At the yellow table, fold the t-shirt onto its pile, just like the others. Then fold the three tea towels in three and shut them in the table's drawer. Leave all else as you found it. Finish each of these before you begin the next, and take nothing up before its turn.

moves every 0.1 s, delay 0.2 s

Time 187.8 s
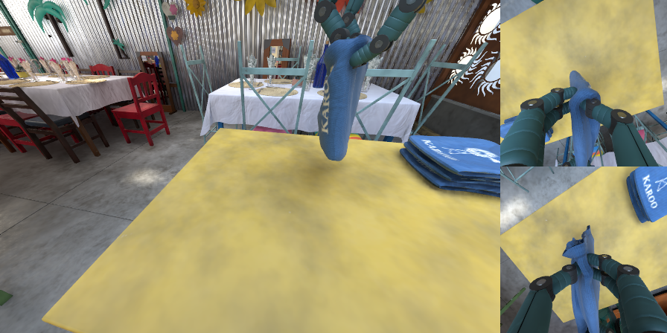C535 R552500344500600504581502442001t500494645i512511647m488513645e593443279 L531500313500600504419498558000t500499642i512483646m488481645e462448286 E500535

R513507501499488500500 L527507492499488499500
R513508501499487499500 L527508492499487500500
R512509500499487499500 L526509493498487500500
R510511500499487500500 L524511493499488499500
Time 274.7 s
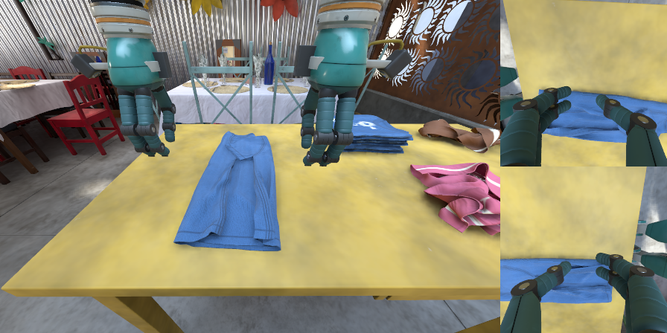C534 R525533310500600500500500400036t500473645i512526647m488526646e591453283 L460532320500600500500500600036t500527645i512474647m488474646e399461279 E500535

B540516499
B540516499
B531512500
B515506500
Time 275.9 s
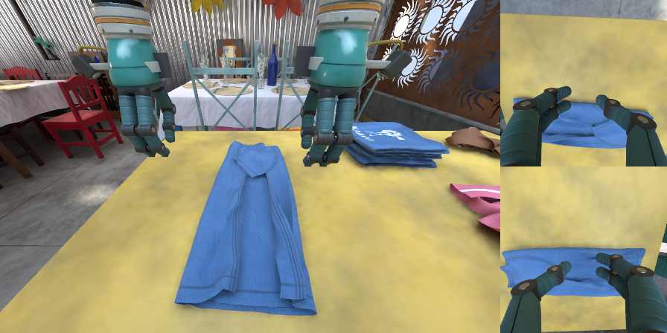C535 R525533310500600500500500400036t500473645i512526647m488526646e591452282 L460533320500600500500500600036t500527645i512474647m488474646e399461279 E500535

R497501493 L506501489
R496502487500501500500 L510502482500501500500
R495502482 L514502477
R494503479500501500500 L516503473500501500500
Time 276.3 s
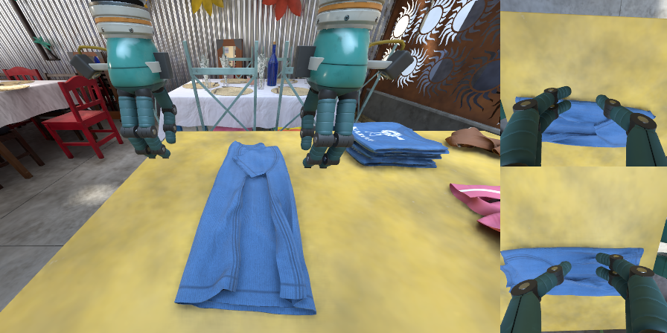C535 R524533308500600500500500400036t500473645i512526647m488526646e591452282 L462533317500600500500500600036t500527645i512474647m488474646e399461279 E500535

R493505479 L517505471
R492507478500501500500 L517507471500501500500
R493508477 L516508471
R493510477499502500500 L514509471500501500500
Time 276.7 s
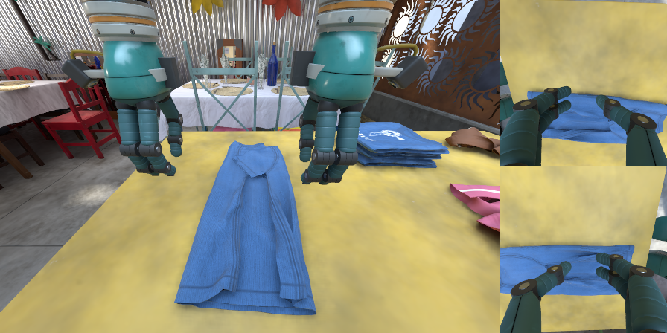C535 R521535298500600500498500400036t500473645i512526647m488526646e590453283 L469535304500600500502500600036t500527645i512474647m488474646e400462280 E500535

R493511476 L514511471499502500500
R493513475500501500500 L513513471
R493514476500501500500 L512514472500501500500
R493516476500502500500e490508505 L510515472500501500500e509508504
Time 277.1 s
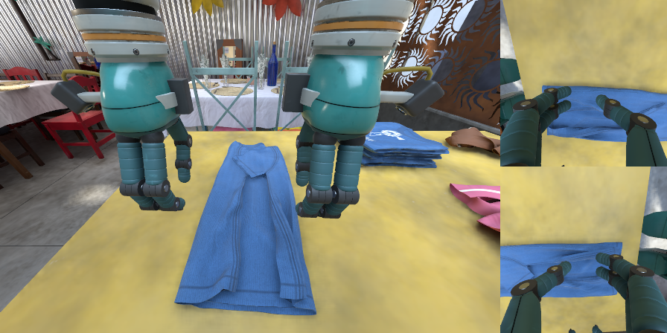C535 R518539289500600500496500400036t500473645i512526647m488526646e588455284 L475539292500600500504500600036t500527645i512474647m488474646e404465282 E500535

R494518475e489510505 L509517473500501500500
R495521478500501500500e489514505 L507520477500502500500
R495523481499501500500 L506522481
R496519487 L504517487
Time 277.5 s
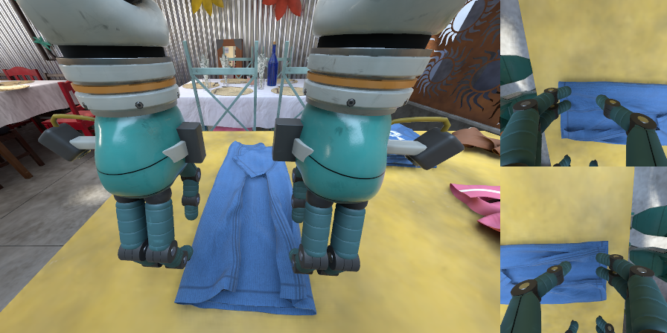C535 R515546278500600500494500400036t500473645i512526647m488526646e583460286 L479546281500600500505500600036t500527645i512474647m488474646e408470284 E500535

R498513491500501500500 L502512492
R499506495 L501506496
hold
hold
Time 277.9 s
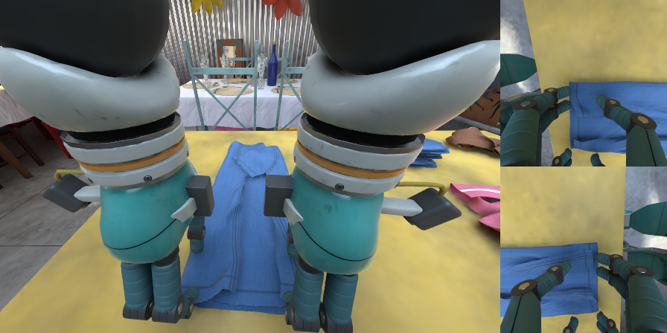C535 R514554273500600500493500400036t500473645i512526647m488526646e581465287 L481553276500600500506500600036t500527645i512474647m488474646e410475284 E500535

hold
R500502501 L500502500
R501505501 L500505500
R501508501 L501508500
R501510502 L501509500
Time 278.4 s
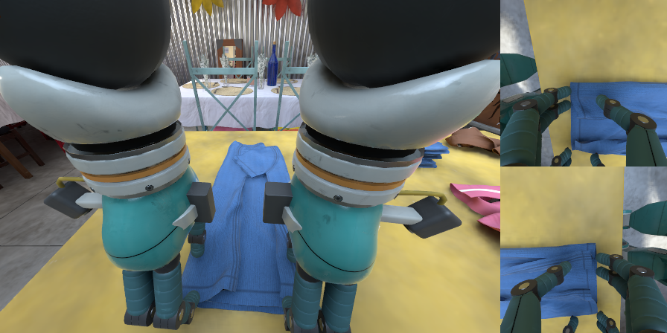C535 R514555273500600500493500400036t500473645i512526647m488526646e581466287 L481554275500600500506500600036t500527645i512474647m488474646e410475284 E500535

R502511502 L501510500
R502511501 L501510500
R501508501 L502508501
R501506501 L501506500
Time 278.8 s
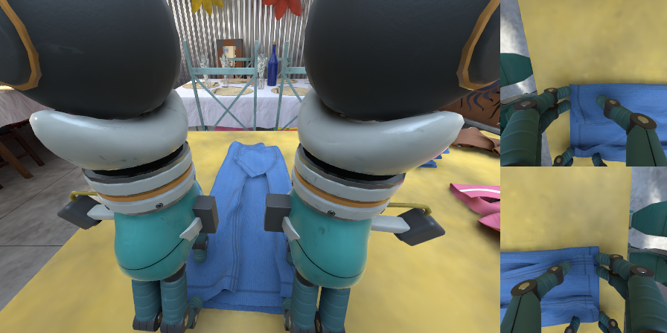C535 R515559274500600500493500400036t500473645i512526647m488526646e581469287 L481558275500600500506500600036t500527645i512474647m488474646e411478284 E500535

hold
Rt500498501 L500503499t500501501
Lt500501501
hold
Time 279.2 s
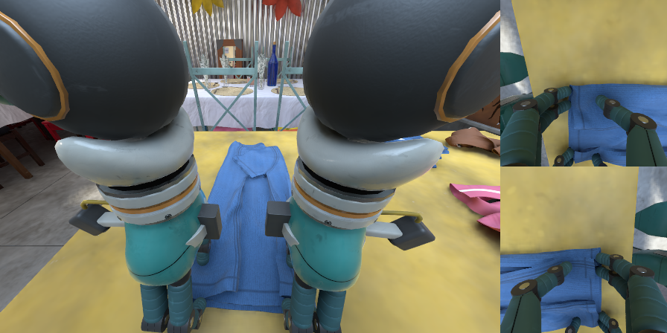C535 R515560274500600501493501400034t500474645i512526647m488526646e581470287 L482559276500600501506499600036t500526645i512474647m488474646e411479284 E500535

Rt500502501i500496500m500496500 L500503500499501500500t500497501i500504500m500504500
Rt500503501i500495500m500495500 Lt500496501i500505500
Rt500504500 Lt500496500i500505500m500504500
Rt500504500i500495500m500495500 Lt500495500i500505500m500505500
Rt500499500i500495500m500495500 L500503498t500495500i500505500
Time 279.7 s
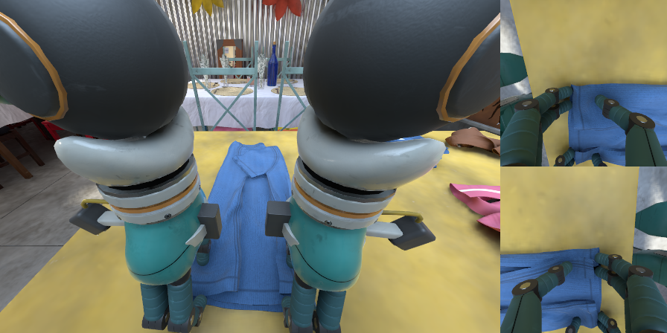C535 R515560275500600501493501400029t500476645i512522647m488522646e581470287 L482559276500600501507499600029t500524645i512478647m488477646e411479284 E500535

Rt500499500i500495500m500495500 Lt500501500i500505500m500505500
Ri500495500m500495500 L500503498t500502500i500505500m500505500
Rt500499501i500495500m500495500 Li500505500m500505500
Rt500499501i500495500m500495500 Li500505500m500505500
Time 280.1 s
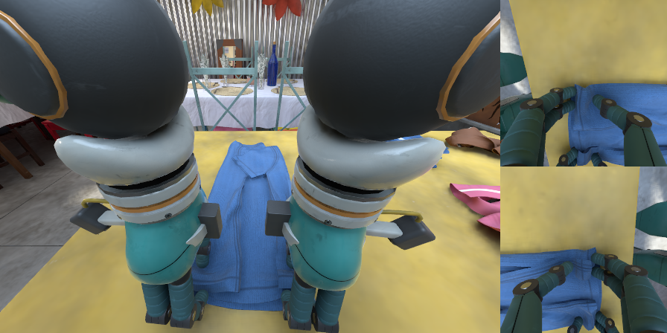C535 R515560274500600501493501400024t500476645i512518647m488517647e581470287 L482559276500600501507499600023t500523645i512483647m488482646e411479284 E500535

Ri500495500m500495500 Li500505500m500505500
Ri500495500m500495500 Lt500501501i500506500m500505500
Ri500494500m500495500 Li500506500m500505500
Ri500494500m500495500 Li500506500m500505500
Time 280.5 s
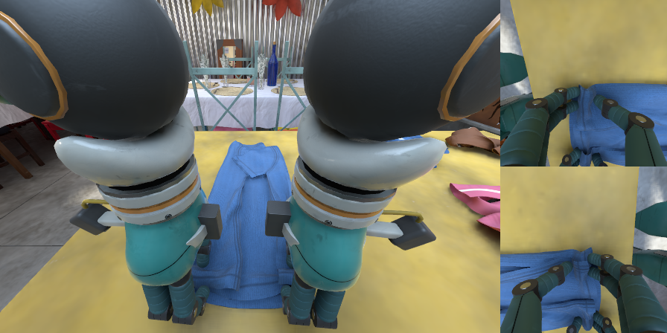C535 R515560274500600501493501400020t500475645i512513647m488512647e581470287 L482559276500600501507499600019t500523645i512488647m488487647e411479284 E500535

Ri500494500m500495500 Li500506499m500505500
Ri500494500m500494500 Li500507499m500505500
Ri500494499m500494499 Li500506500m500505500
Rt500501500i500498499m500498499 Li500505500m500505500
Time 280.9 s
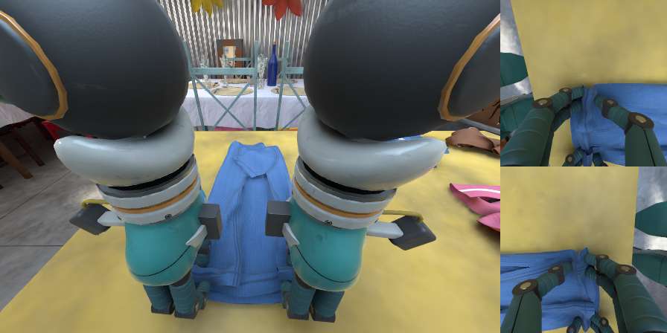C535 R515560274500600501493501400014t500475645i512506647m488506647e581470287 L482559276500600501507499600012t500524645i512495647m488494647e411479284 E500535

Rt500511497i500492496m500492496 Lt500496499i500504498m500503498
Rt500520493i500485492m500486492 Lt500486496i500511494m500510495
Rt500525489i500481489m500482490 Lt500477491i500516490m500516491
Rt500522491i500483491 Lt500476490i500517490m500517491
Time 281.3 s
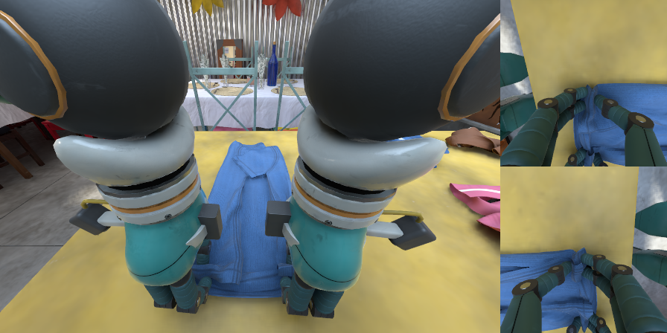C535 R515560274500600501493501400006t500478644i512502646m488501645e581470287 L482559276500600501507499600007t500523645i512500646m488498646e411479284 E500535

hold
Rm500487493
hold
Rm500486493
Ri500484491
Rm500486492
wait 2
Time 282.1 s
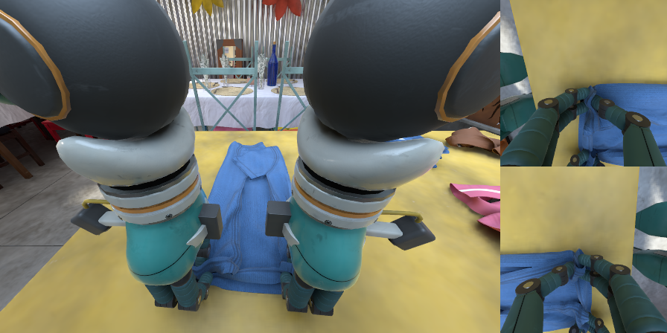C535 R515560274500600501493501400001t500481644i512500645m488498644e581470287 L482559276500600501507499600000t500518644i512501645m488501644e411479284 E500535

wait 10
R501499499 L499499499
R501494499 L499495499
R500489499t500521491 L500489500
R500484500 L500483500i500517490
R500478500e502481499 L500478500m500514492
R500474500e502478498 L500475500
